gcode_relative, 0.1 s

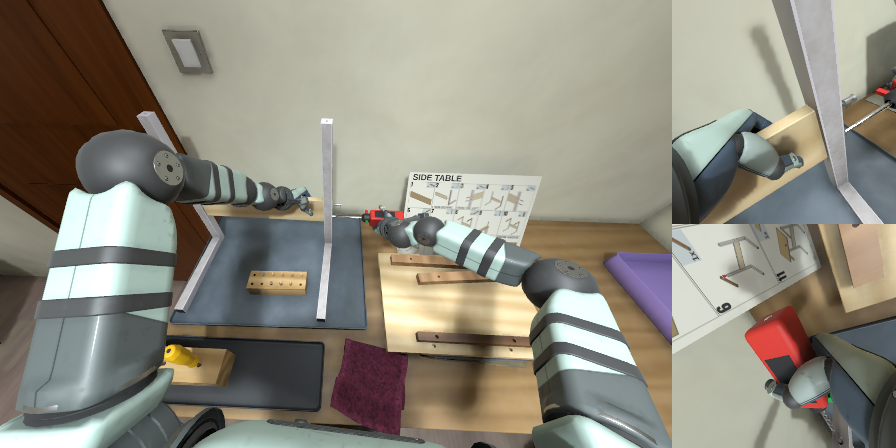R 695 -76 158, 97 26 -1, -1 1 -100, 13, tips 13 22 102, 18 49 103, 3 45 103, -10 54 100. L 660 149 184, 8 -45 -89, -100 -3 -8, 9, tips 12 -22 104, 17 -44 105, 3 -43 105, -10 -44 102. Base. Head 6 48. Camera 160 26 698, 65 6 -76, 10 -100 1

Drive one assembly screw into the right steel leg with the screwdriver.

T1 G91 G1 X0.0 Y-2.1 Z-0.6 A0.0 B0.0 C0.0 S0.0
T2 G91 G1 X0.9 Y1.2 Z-0.1 A-0.3 B1.6 C-0.1 S0.0
